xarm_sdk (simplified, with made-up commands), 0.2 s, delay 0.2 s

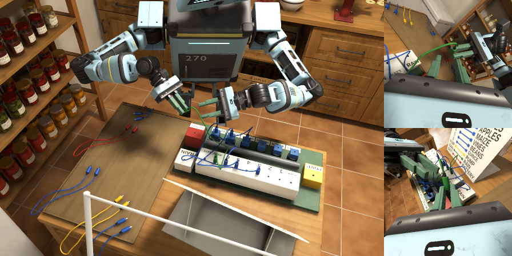R 480 -103 228, 58 63 -52, 74 -68 1, 13. L 494 -29 238, 6 -96 -29, -83 -21 52, 34. Base. Camera 1311 -75 1023, -68 0 -73, 0 100 1
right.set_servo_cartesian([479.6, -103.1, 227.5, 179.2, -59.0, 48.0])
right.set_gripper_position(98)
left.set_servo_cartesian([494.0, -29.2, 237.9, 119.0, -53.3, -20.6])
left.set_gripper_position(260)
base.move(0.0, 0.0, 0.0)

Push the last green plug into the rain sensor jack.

right.set_servo_cartesian([479.6, -103.1, 227.4, 179.2, -59.0, 48.0])
right.set_gripper_position(0)
left.set_servo_cartesian([484.4, -36.1, 238.5, 110.4, -52.9, -17.7])
base.move(0.0, -0.1, 0.0)
